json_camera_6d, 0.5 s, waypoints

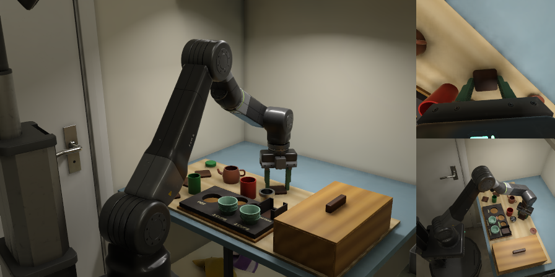R 223 155 1458, 2 95 32, 100 -3 3, 53. Base. Camera 641, -3 -95 -32
{"arm": {"position": [0.223, 0.155, 1.458], "rotation": [-0.043, -0.315, 0.948, 0.999, -0.034, 0.034], "gripper": 0.053}, "base": [0.000, 0.000, 0.000]}

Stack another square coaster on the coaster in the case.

{"arm": {"position": [0.213, 0.101, 1.404], "rotation": [-0.177, -0.291, 0.940, 0.983, -0.093, 0.156], "gripper": 0.047}, "base": [0.000, 0.000, 0.000]}
